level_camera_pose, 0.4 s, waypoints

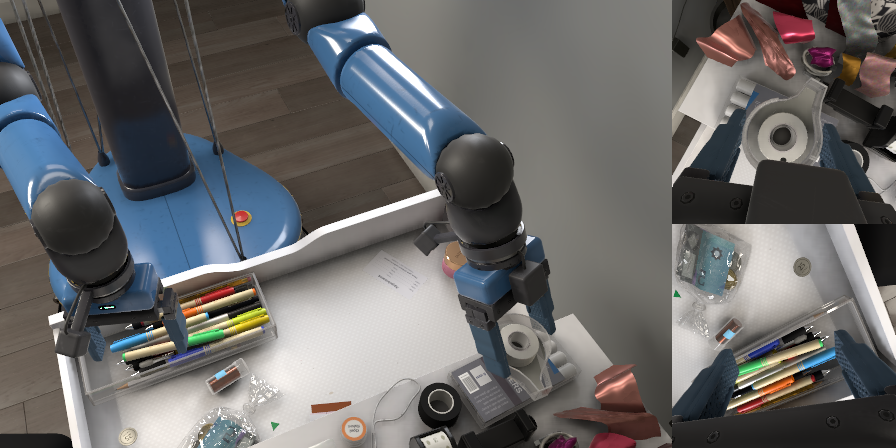R -240 702 396, 8 99 -7, -100 7 -7, 94. L 214 646 366, 33 87 -37, -75 0 -66, 73. Camera 1385, 0 77 64, 100 -1 0
R440676349508599493400507493094 L554661342533587463425500434073

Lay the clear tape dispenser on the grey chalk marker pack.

L555670342533587463426500433067
